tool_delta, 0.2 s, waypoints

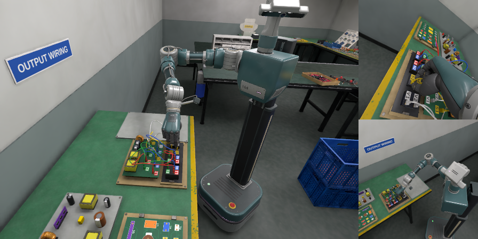R 16 547 657, 12 99 -7, -16 -5 -99, 4, tips 15 33 125, 16 60 125, 6 44 75, -10 40 66, -21 39 60. Base. Camera 1425, 3 54 84, 100 -5 0

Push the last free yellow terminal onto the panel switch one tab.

R504505476500500500499t500500500i500500501m500500499r500500500l500500499
